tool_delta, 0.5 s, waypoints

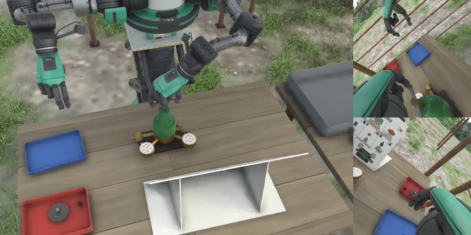R -313 748 704, -1 100 0, 27 0 -96, 56, tips 15 11 124, 24 82 125, 6 83 125, -10 40 66, -21 39 59. L -7 774 716, 0 100 0, 96 0 28, 43, tips 14 -8 124, 15 -86 125, 6 -45 63, -10 -43 56, -22 -42 51. Base. Camera 982, 3 76 64, 100 -4 0

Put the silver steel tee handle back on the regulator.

R500500500500500502501t500499500i500500500m500500500r500500500l500500500 L500500504500500500485t502487499i501513499m500500500r500500500l501501500 B500501500
